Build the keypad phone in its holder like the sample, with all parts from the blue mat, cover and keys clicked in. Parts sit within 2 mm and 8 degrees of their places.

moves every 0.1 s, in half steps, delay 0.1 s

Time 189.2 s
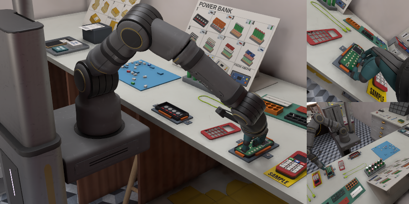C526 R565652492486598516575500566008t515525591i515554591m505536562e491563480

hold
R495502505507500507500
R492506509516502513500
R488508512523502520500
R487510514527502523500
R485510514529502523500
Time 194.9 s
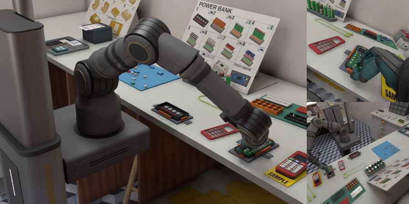C526 R562655495473590533577500564008t515525591i515554592m506536562e494569477

R512484488471500477500
R510486490475500480500
R507490493
hold
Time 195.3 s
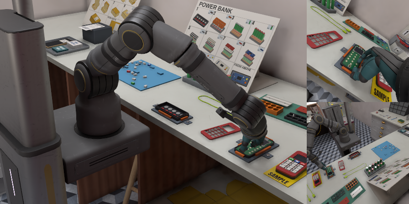C526 R564652493484597519577500564008t515525591i515554592m506536562e491563480

hold
hold
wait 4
R500492500
R500486502
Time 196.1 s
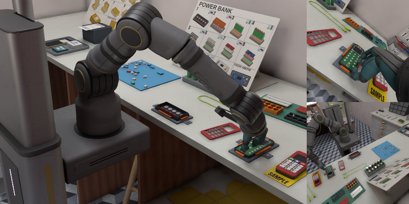C526 R564652492486598516577500564008t515525591i515554592m506536562e490562480

R500486502
R502490502
hold
hold
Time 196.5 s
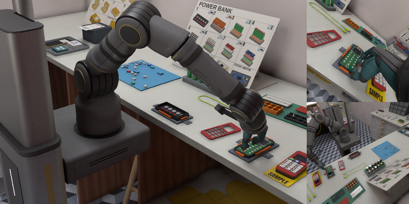C526 R564650492486598516577500564008t515525591i515554592m506536562e490561481

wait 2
Rt500498503i499504505m499500504
Rt500488511i498514512m499504519
Rt500476513i500526512m498523536
Rt500473509i502528506m497544537
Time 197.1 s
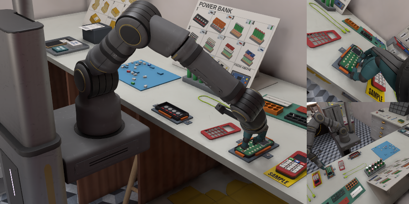C526 R565650492486598516577500564014t515521595i513560598m505536569e490561481

Rt499476503i504517502m499544523
Rt498486499i504507500
Ri503504499m501516500
hold
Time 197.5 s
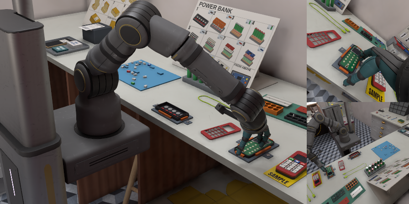C526 R565650492486598516577500564080t514492604i516587605m503581606e490561481

hold
R497498506498508500500t500508501i500494501m500496500
R494496513496520499500t500513501i500487501m500490500
R489494531491540503500t500515501i500485501m500488500
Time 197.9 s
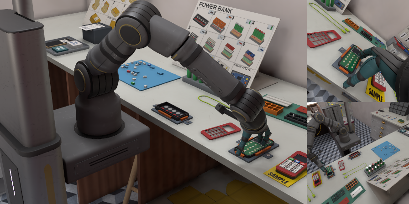C526 R565650492486598516577500564081t513491604i518588604m503588605e490561481

R484492546488560508500t500511500i500489500m500488500
R477496561483578517500m500495500
R472498570479592527500m500495500
R472498570482596525500
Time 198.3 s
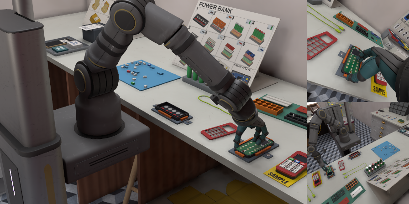C526 R562649498487598514591506541054t513506604i518572605m503574605e486554489

R475496567484592520500
R477494561488588512500
R480496556489578502500
R483496550489570496500
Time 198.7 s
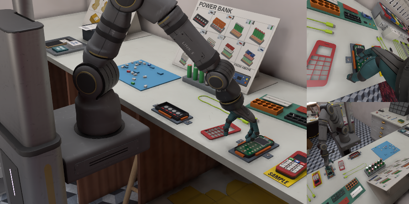C526 R558649508481597513598521492052t513507604i518572605m503572605e483547508

R484496546488564490500
R484496544486560487500
R482498548482566485500
R478498555476576484500
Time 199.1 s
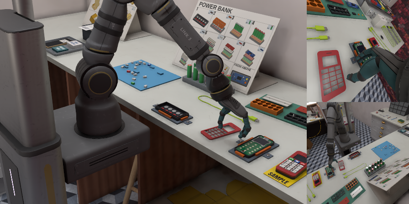C526 R555649516488598513589517457052t513507604i518572605m503571605e479545521

R477498561472582483500
R480498557474578485500
R484502548479564490500
R488504533489544496500
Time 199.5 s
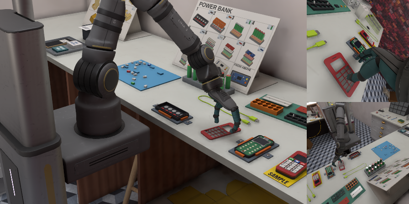C526 R552649524499600504565503424052t513507604i518572605m503571605e476548536

R493506519494526499500
R497504508498512502500
hold
R502502500
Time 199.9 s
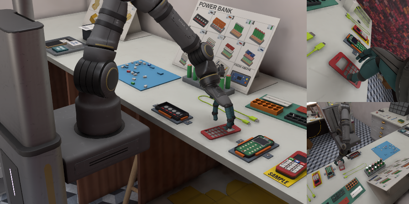C526 R550650528501600499549498413052t513507604i518572605m503571605e477550542

hold
hold
hold
hold
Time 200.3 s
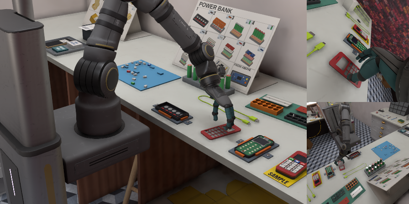C526 R550650528501600498549498413052t513507604i518572605m503571605e477551543

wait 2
R500508500
R498518502
R498522502
R500522500
R500518500
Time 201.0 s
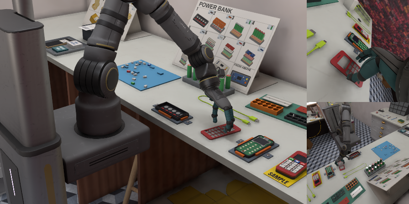C526 R550652528501600498549498413052t513507604i518572605m503571605e478552544

R502514500
R502510500
R502508500
R500506498
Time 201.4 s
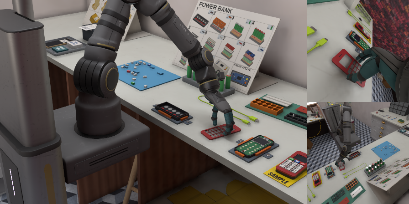C526 R550655528501600498549498413052t513507604i518572605m503571605e479553545

hold
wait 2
Rt500503500i500497500m500497500
Rt500505500i500495500m500495500
Ri500495500m500495500
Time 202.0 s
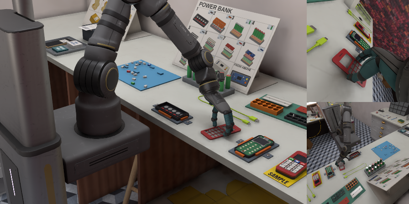C526 R550655528501600498549498413051t513508604i518571605m503571605e479553546

Rt499500500i500495500m500501500
Ri500495500m500501500
Rt500499500i500495500
Rt500503500i500499500m500498500
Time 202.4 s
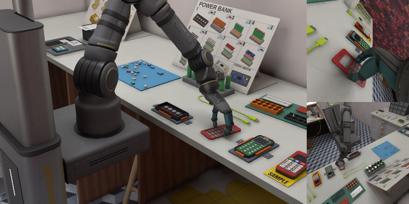C526 R550655528501600498549498413046t513509604i518566605m503569605e479553546

Rt500508500i500497500m500497500
Rt501512499i500495499m500495499
Rt501512499i500493499
hold
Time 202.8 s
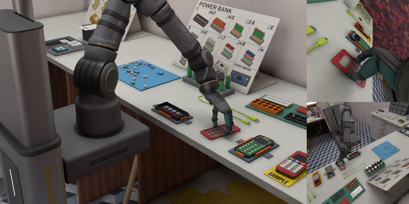C526 R550655528501600498549498413042t513512604i518565605m503567605e479553546

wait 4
R502500500
hold
hold
hold
R500500500
hold
R500498500500498500500
hold
hold
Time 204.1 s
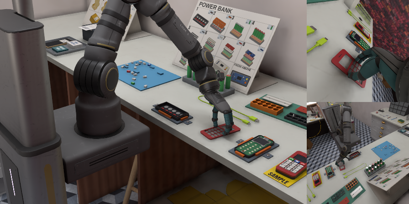C526 R550655528501600499549498413041t512512604i518565605m503567605e479553546

R502496500
R502494500
R502490500
R500486498
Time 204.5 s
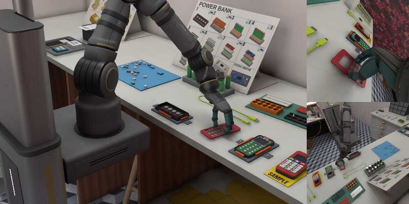C526 R550654528501600499550498413041t512512604i518565605m503567605e479553545

R505478493
R513468482500498500500
R526462464500494500500
R540460444500492500500
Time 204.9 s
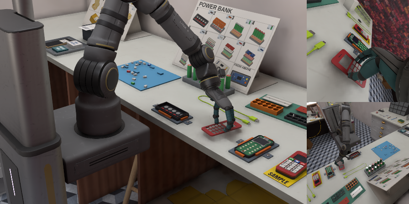C526 R551651527501600499550498413041t512512604i518565605m503567605e478551543

R554466422500490500500
R567474406500486500500
R575484395500484500500
R578492389500484500500
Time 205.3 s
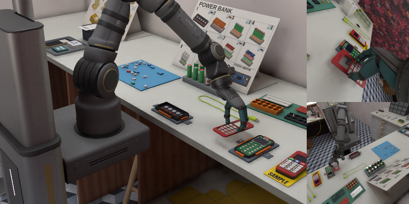C526 R559646516501600499555499416041t512512604i518565605m504567605e480550538

R575496395498486500500
R567498404498486498500
R554500422500488498500
R540500442
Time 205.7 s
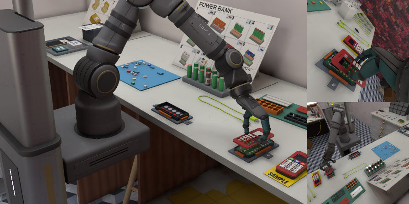C526 R570645500501600498561498421041t512512604i518565605m504567605e489552534

R526500464
hold
hold
hold
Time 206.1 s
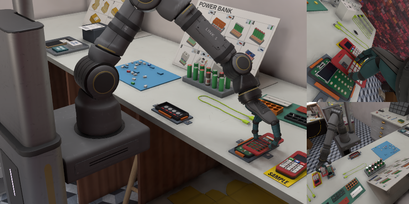C526 R574645494501600499563499423041t512512604i518565605m504567605e493554530

R500500500498498500500
hold
hold
R500500500500500500500
